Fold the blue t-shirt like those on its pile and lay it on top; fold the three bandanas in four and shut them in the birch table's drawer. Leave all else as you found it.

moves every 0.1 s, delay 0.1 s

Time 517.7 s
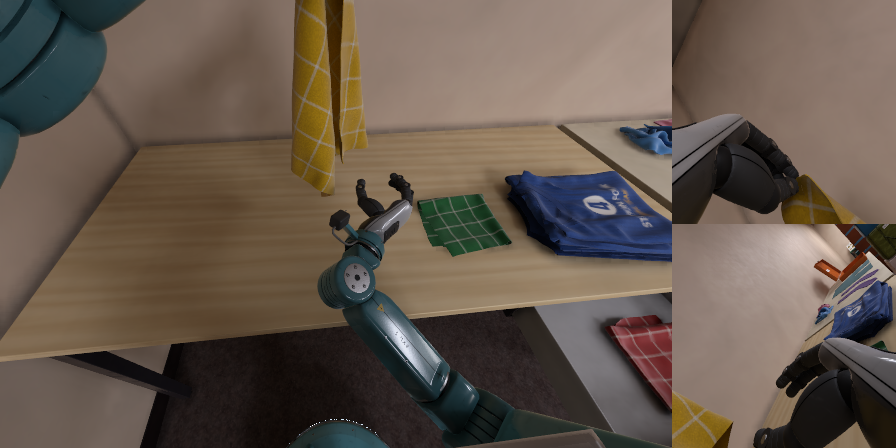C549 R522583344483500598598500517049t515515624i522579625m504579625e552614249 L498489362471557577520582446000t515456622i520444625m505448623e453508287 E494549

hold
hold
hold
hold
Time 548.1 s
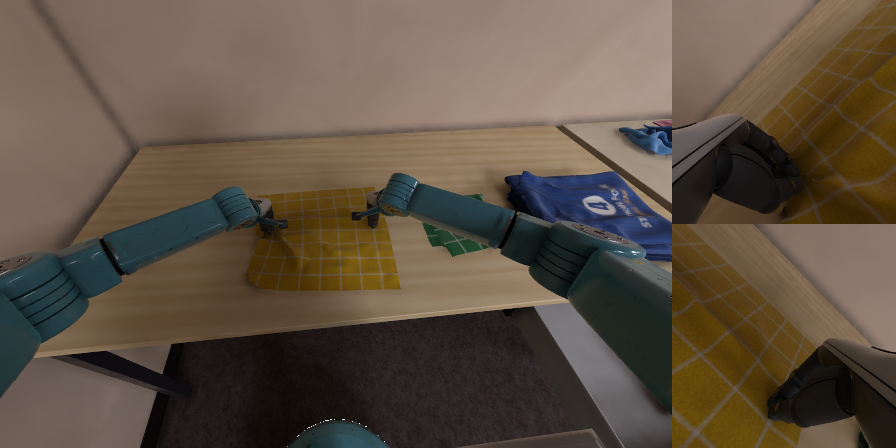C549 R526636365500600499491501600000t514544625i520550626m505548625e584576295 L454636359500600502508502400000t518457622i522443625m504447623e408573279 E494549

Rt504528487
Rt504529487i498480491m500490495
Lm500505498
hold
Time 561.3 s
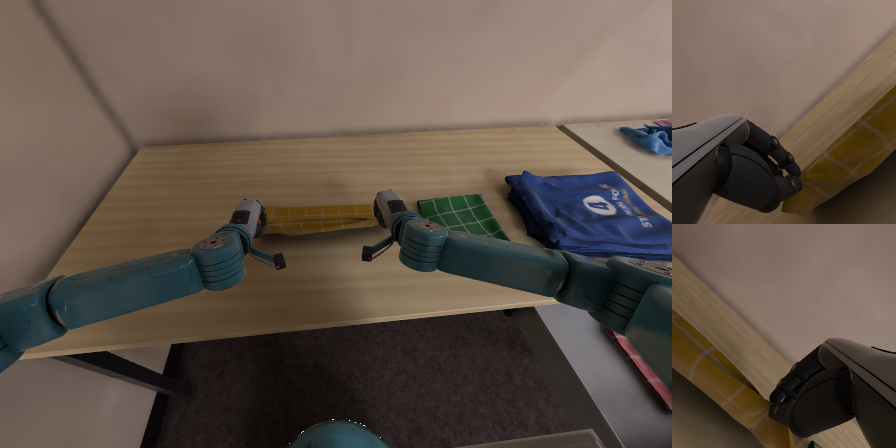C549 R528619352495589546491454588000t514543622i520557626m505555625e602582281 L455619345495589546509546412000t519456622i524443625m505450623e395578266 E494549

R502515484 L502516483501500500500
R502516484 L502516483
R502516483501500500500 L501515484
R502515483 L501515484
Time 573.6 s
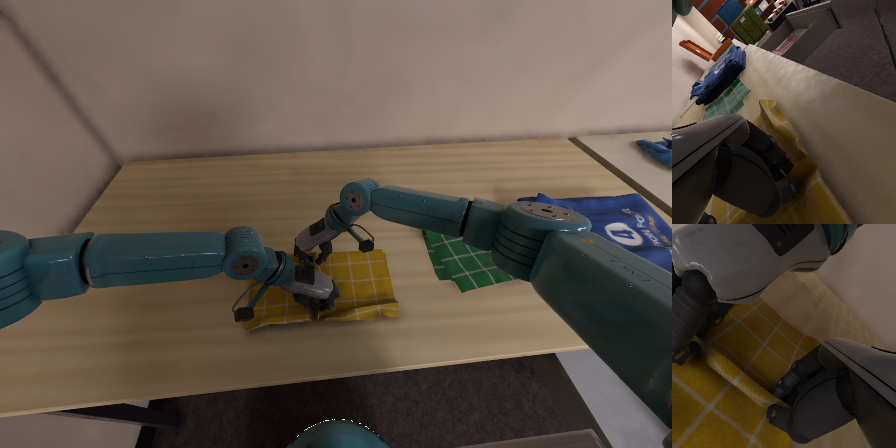C549 R488636334500600500400500492001t516540622i521556624m504557623e569572300 L491636305502600501400502492001t515458621i520442624m504442623e403564280 E494549

Ri500486494m500495498 Li499514495m500506498
Rm500494498 Lt503482492
Rt502520491
Lt503481492
Ri498485494 Li500514494m501506498
hold
Li500515494
Rt502521491 Li499515494m500507497
Lt502481491
Rm501494498
hold
Lt503480491
Ri501484494
hold
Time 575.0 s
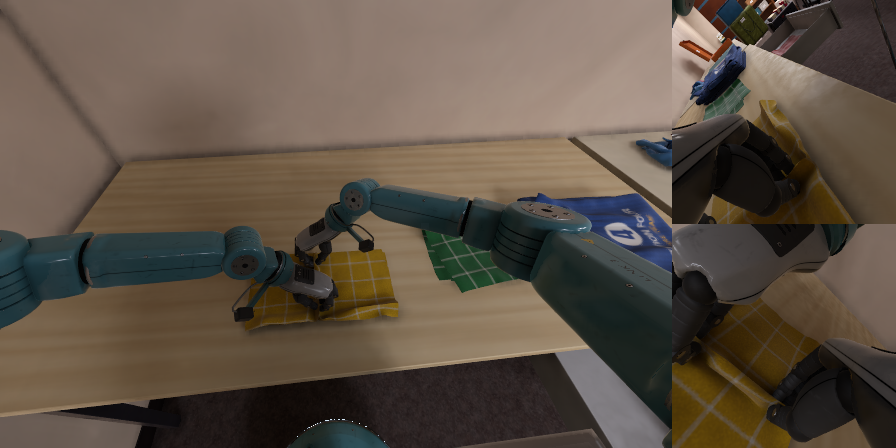C549 R488636333500600500400500492001t516540622i520556625m505556624e569572300 L490636305502600501400502492000t515458622i521443624m504442624e403564280 E494549

hold
Rt502522490m500493497
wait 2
R501498500 L500497500
R501491500t501523490e504492503 L500491500499500501500
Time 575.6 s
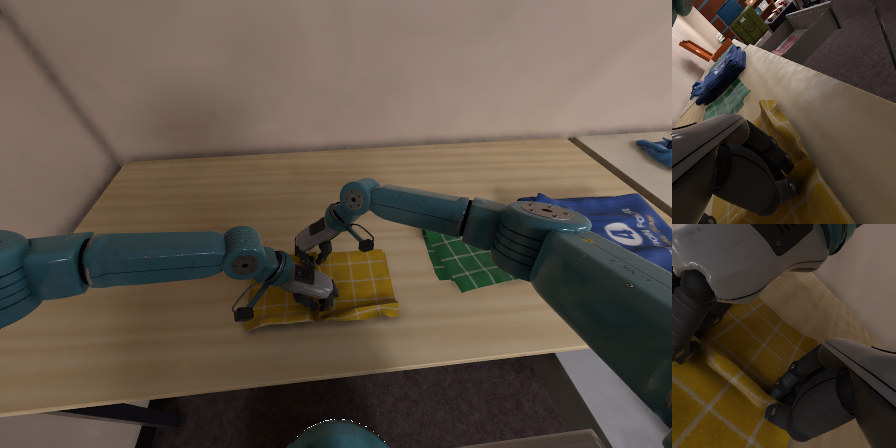C549 R488635333501600500400501492001t517540623i523555625m505555624e569571300 L490636305502600500400502492000t516457622i521442624m504442624e403564280 E494549

R501481500i497484493e506487505 L500481500
R500473500500501501500e507485505 L500472500500500502500
R499469500 L500469499
R500468500 L500469500i499516493
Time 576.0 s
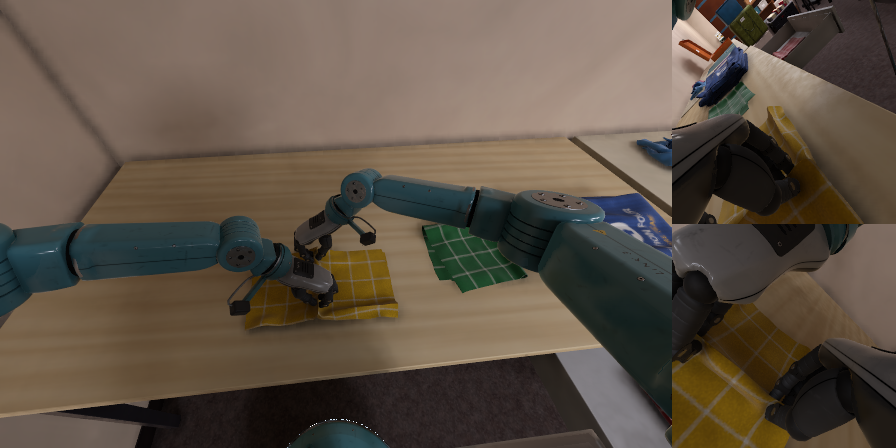C549 R488627333500600500400500493001t517540623i522555625m505555624e572566302 L490627305500600500400500492000t516457622i521442625m504442624e402558281 E494549

R500469500 L500469500
R500469500500499500500 L500469500
R500469500 L500470499
R500469500 L500469500
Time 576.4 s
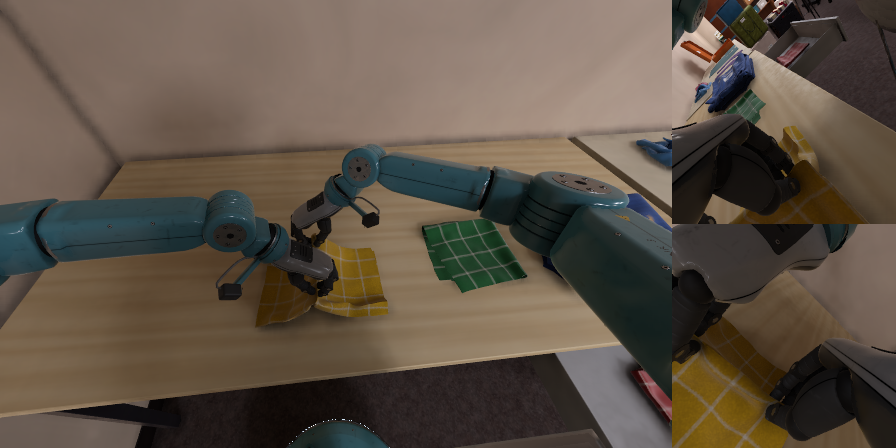C549 R488614333500600500400500492001t517540623i521556625m505555624e574560304 L490614305500600500400500492000t516457622i521442625m504442624e400552282 E494549

R499469501 L500468501500499500500e497480501
R500469500499499500500 L500469500
R500469500e501481503 L501469500
R499469500500499500500 L501469500
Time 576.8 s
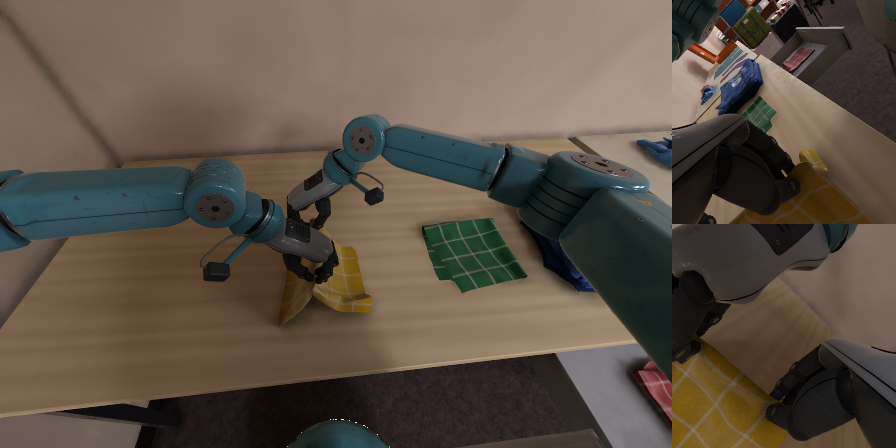C549 R488601333500600500400500491001t517540623i521556625m505555624e575553305 L490601305500600500400500491000t516457622i521442625m504442624e399544282 E494549

R499469500 L500469500499499500500
R499469500 L500469500
R500474500 L500474500
R500481500500499500500 L501481500
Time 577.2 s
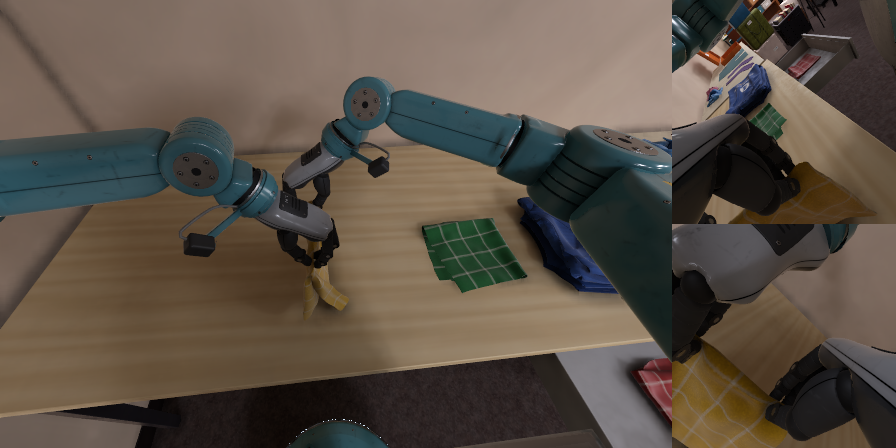C549 R488588333500600500400500491001t517540623i521556625m505555624e574546306 L491588305500600500400500490000t516457622i521442625m504442624e399538282 E494549

R500489500 L501489500
L500496500
hold
hold
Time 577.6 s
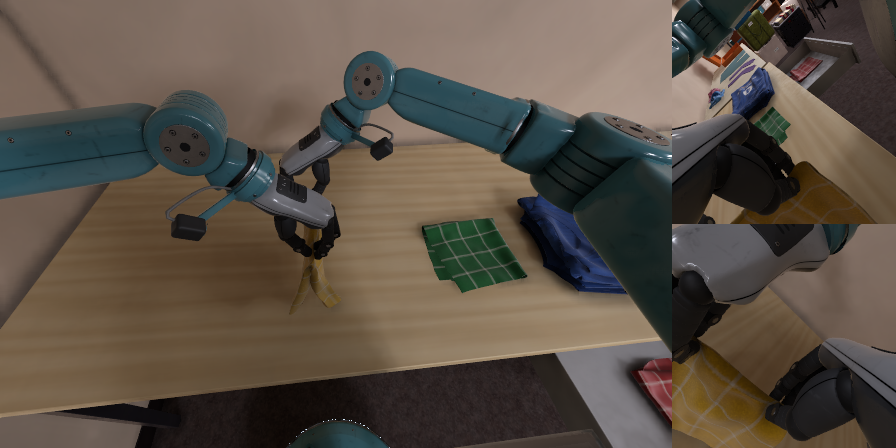C549 R488584333500600500401500490001t517540623i521556625m505555624e574545306 L491584305500600500400500490000t516456622i522442625m504442624e399537282 E494549

hold
hold
hold
hold
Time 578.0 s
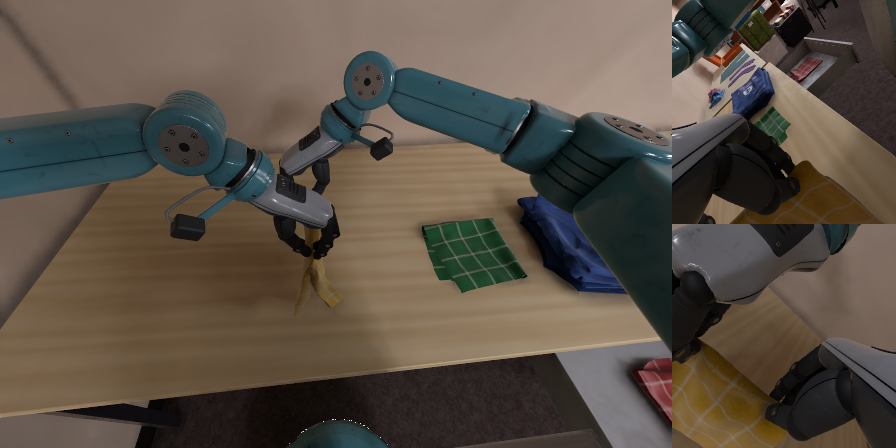C549 R488584333500600500401500490001t517540623i521556625m505555624e574545306 L491584305500600499400500490000t516456622i522442625m504442624e399537282 E494549

hold
hold
B499500500
B496497500
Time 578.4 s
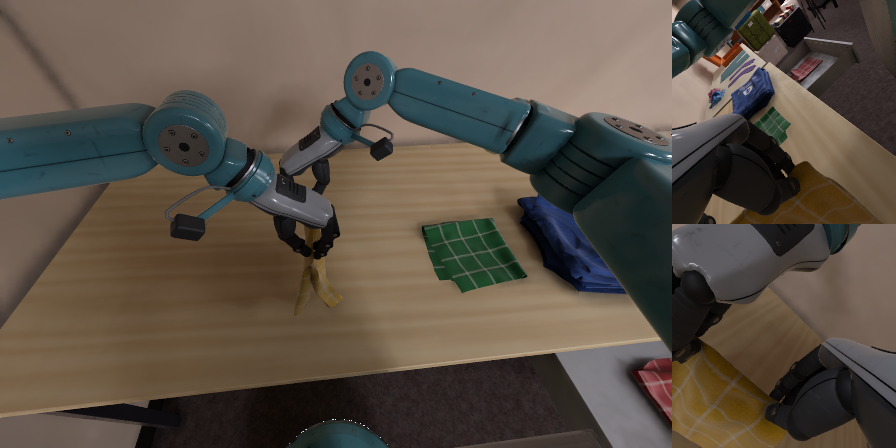C549 R488584333500600500401500490001t517540623i521556625m505555624e574545306 L491584305500600499400500490000t516457622i522442625m504442624e399537282 E494549

B490492500
B482486500
B474480500
B468474500
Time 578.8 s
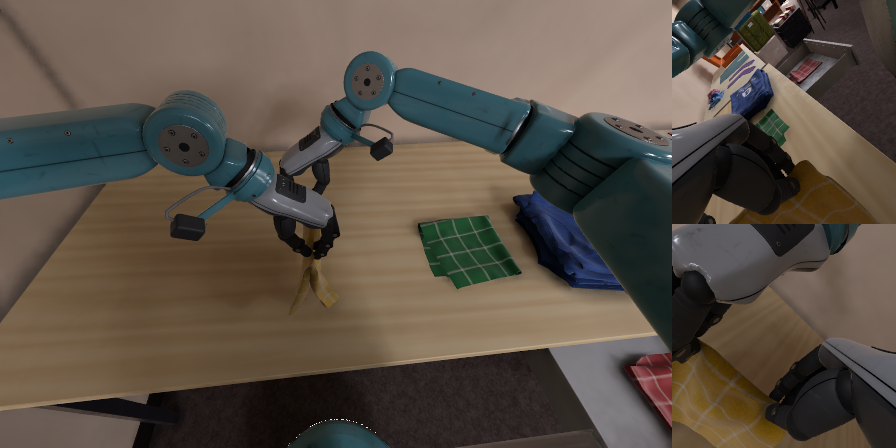C549 R488584333500600500401500490001t517540623i521556625m505555624e576545304 L491584305500600499400500490000t516456622i522442625m504442624e400537280 E494549

B462470500
B457466500
B453463500
B450460500
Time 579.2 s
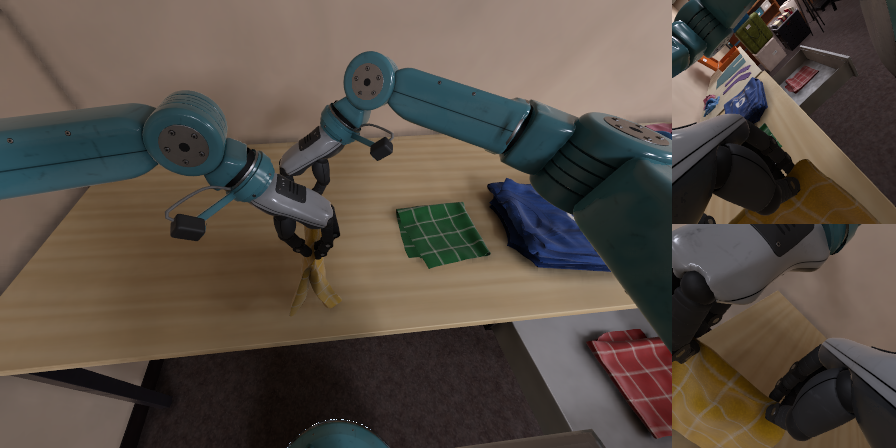C549 R488584333500600500401500490001t517540623i521556625m505555624e574545306 L491584305500600499400500490000t516456622i522442625m504442624e399537282 E494549

B447458500
B446458500
B446458500
B447458500
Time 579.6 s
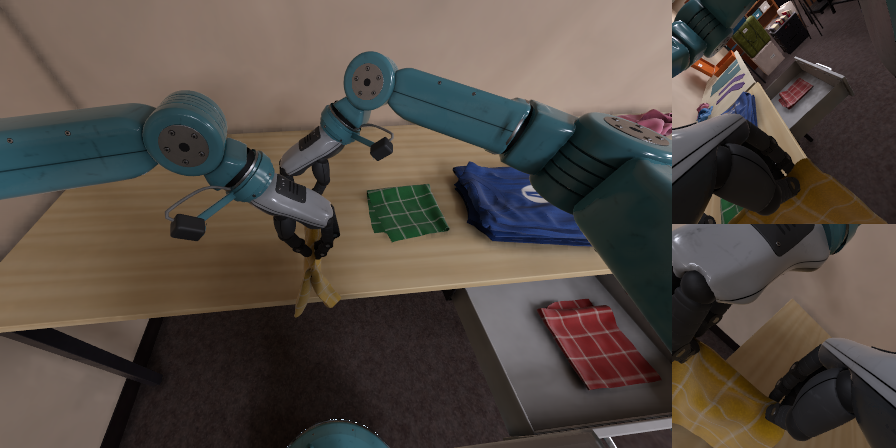C549 R488584333500600500401500490001t517540623i521556625m505555624e576545303 L490584305500600499400500490000t516456622i522442625m504442624e401537279 E494549

B450460500
R500500501 B453463500
B457466500
B461469500
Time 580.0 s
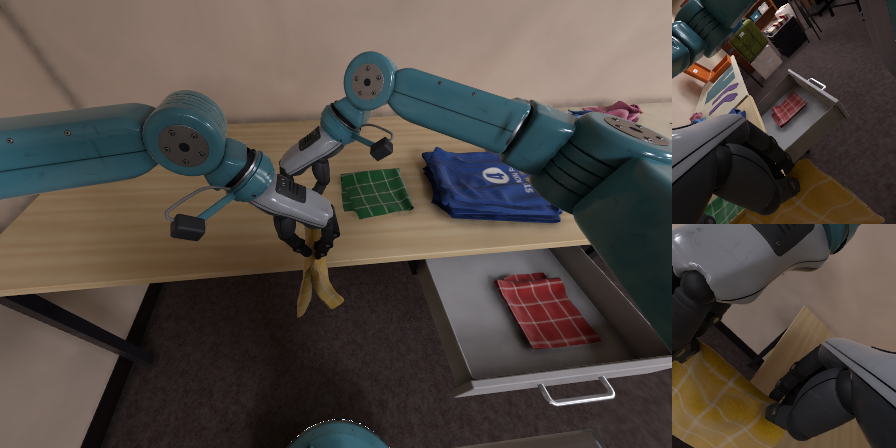C549 R488584333500600500401500490001t517540623i521556625m505555624e576545304 L490584305500600500400500490000t516457622i522442625m504442624e401537280 E494549

B467474500
B474479500
B481485500
B488491500
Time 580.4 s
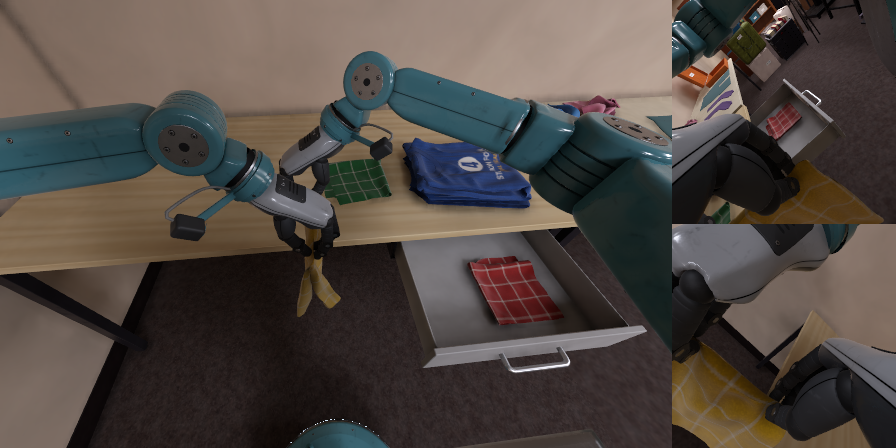C549 R488584334500600500401500490001t517540623i521556625m505555624e574545306 L490584305500600500400500490000t516456622i522442625m504442624e399537281 E494549

B495496500
B499493500
B501484500
B500472500
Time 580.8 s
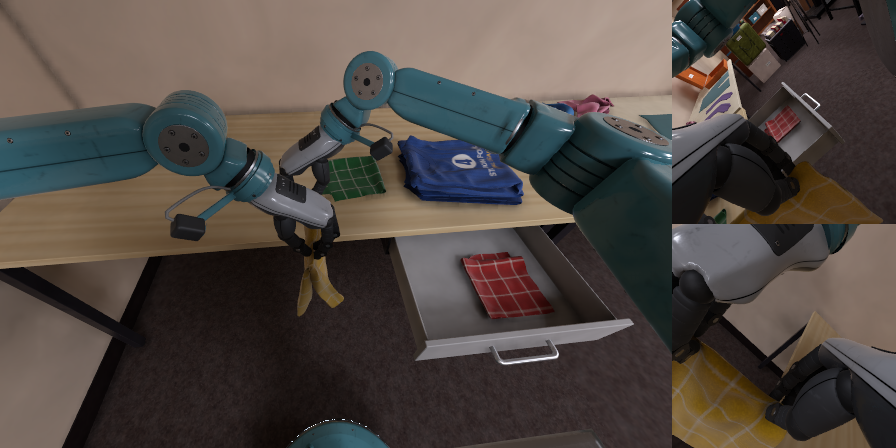C549 R488584333500600500401500490001t517540623i521556625m505555624e576545306 L491584305500600500400500490000t516456622i522442625m504442624e401537282 E494549

B500460499
B499451499
B500444500
B500439500
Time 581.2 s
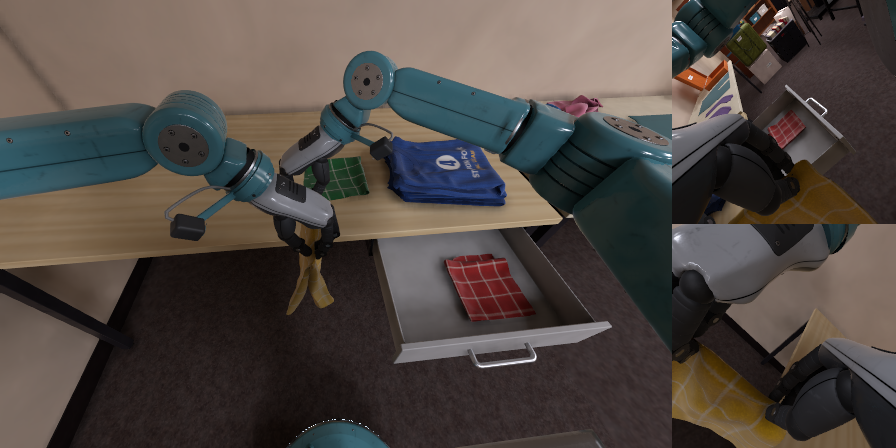C549 R488584333500600500401500490001t517540623i521556625m505555624e577545306 L491584305500600499400500490000t516456622i522442625m504442624e402537282 E494549

B500435500
B500434500
B500436500
B500440499
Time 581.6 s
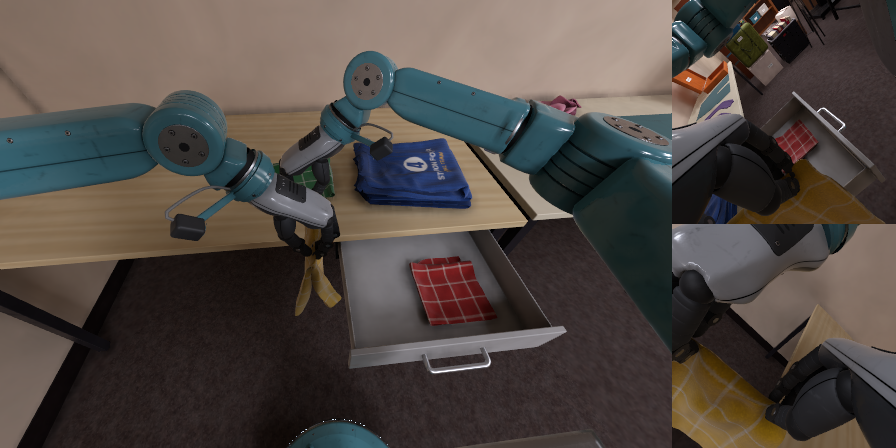C549 R488584333500600500401500490001t517540623i521556625m505555624e577545306 L490584305500600500400500490000t516456622i522442625m504442624e402537282 E494549

B500446499
B500453500
B500461500
B500472500
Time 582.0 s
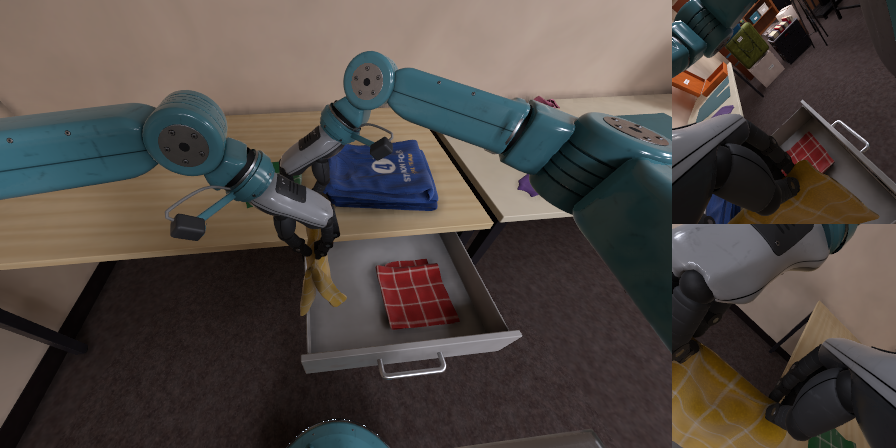C549 R488584333500600500401500490001t517540623i521556625m505555624e573545306 L490584305500600499400500490000t516456622i522442625m504442624e398537282 E494549

B500484500
hold
hold
L499500500
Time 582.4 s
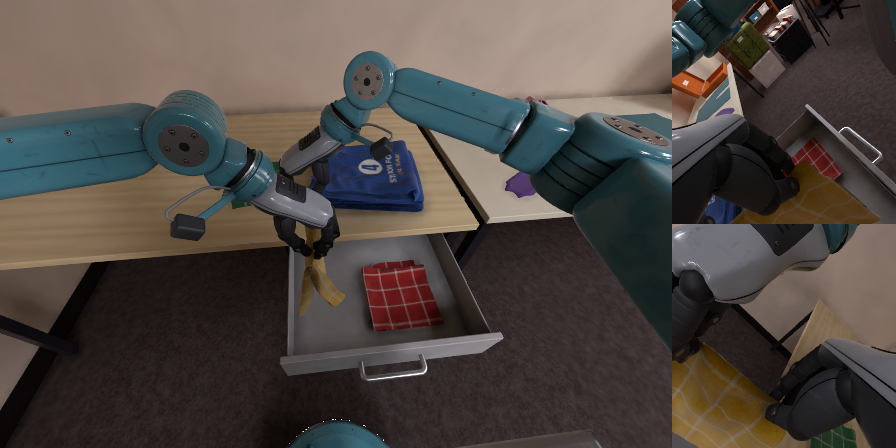C549 R488584333500600500401500490001t517540623i521556625m505555624e574545306 L491584305500600500400500490000t516456622i522442625m504442624e399537282 E494549

hold
R501500500
hold
hold
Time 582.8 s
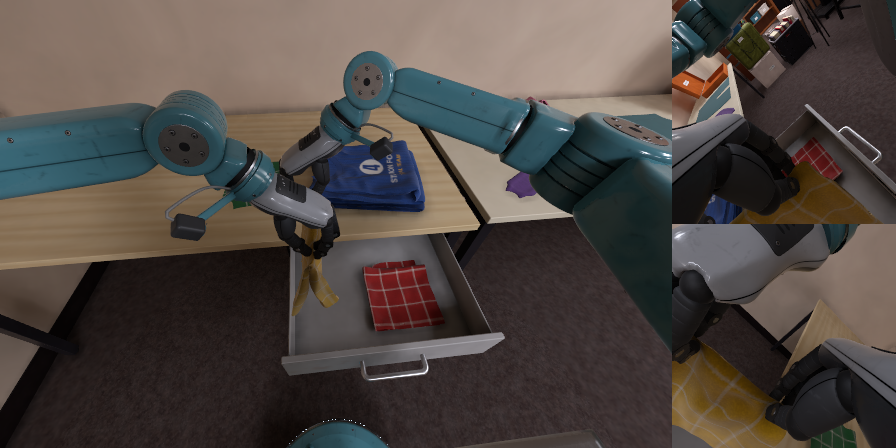C549 R488584333500600500401500490001t517540623i521556625m505555624e574545306 L491584305500600499400500490000t516456622i522442625m504442624e399537282 E494549

hold
hold
hold
hold
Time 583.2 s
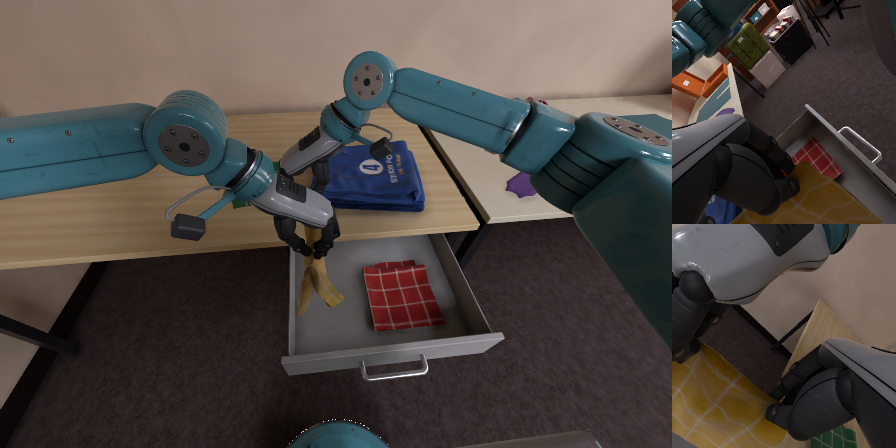C549 R488584333500600500401500490001t517540623i521556625m505555624e574545306 L491584305500600499400500490000t516456622i522442625m504442624e399537282 E494549

hold
R501505500500500501500 L501505500500500501500
R502511501 L502511500
R503518501500500502500 L503518501500500502500
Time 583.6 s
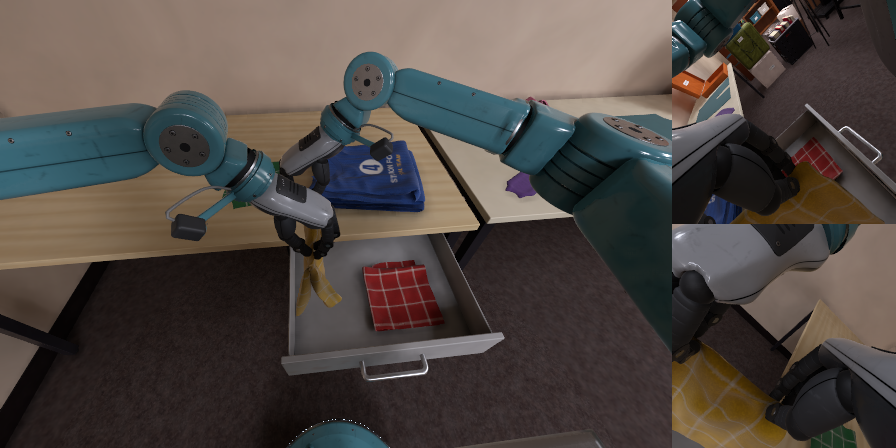C549 R488585333499600500401499490001t517540623i521556625m505555624e575547306 L491585305499600500400499490000t516456622i522442625m504442624e399538282 E494549

R503522501500500503500 L503522501500500503500
R504525501499500504500 L504524501500500504500
R505525502500500504500 L505525501500500504500
R505524502500500504500 L504525501500499504500
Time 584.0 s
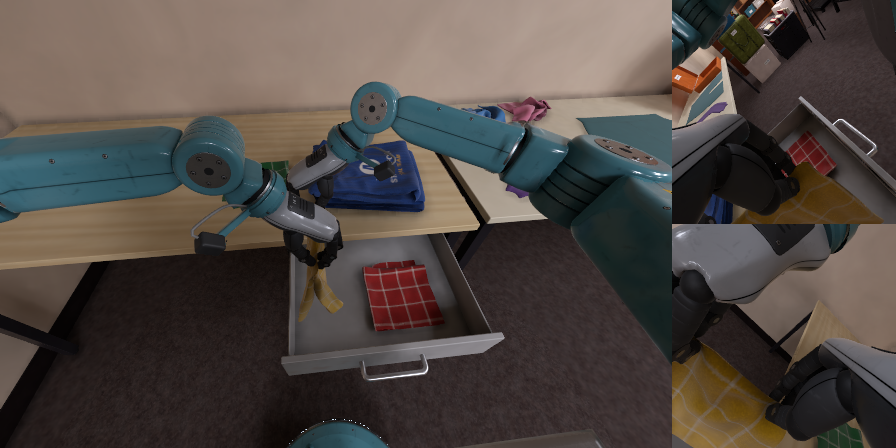C549 R490596334494600499401494490001t517540623i521556625m505555624e578554304 L492596305494600499401494490000t516456622i522442625m504442624e403542285 E494549

R503524501500500503500 L504524501500499503500
R502525501499500504500 L503525501500500504500e510506505
R501525501499500505500 L501525501500500505500e510505505
R500525500500500506500 L499524501500500506500e510505505
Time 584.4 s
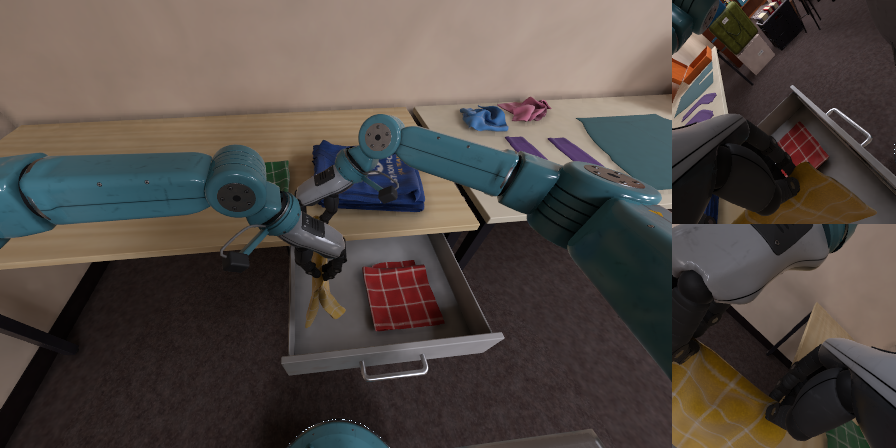C549 R490605334489599498401489490001t517540623i521556625m505555624e579561302 L493605306489599499401489490000t516456622i522442625m504442624e407545287 E494549

R498525500500500507500 L498524499499500507500
R496523500499500507500 L496523499499500507500
R493520499499500506500e496514495 L493521499499500506500
R486514498500500504500e491509498 L486514498500500504500
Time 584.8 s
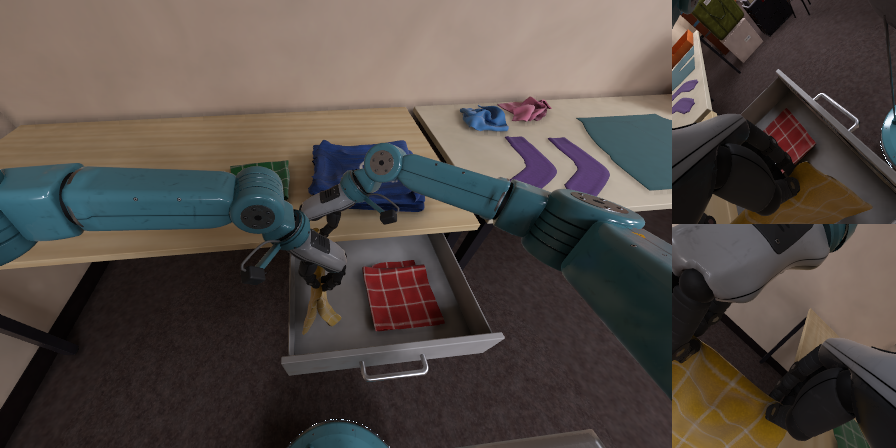C549 R489615334480598497403479490001t517540623i521556625m505556624e579569299 L492615306479598498403479490000t516456622i522442625m504442624e410547288 E494549

R479508498500500503500e485506501 L479507498500500503500
R475504497500500502500 L475504497500500502500
R476503498500500502500 L476503497500500502500
R481502498 L481502498
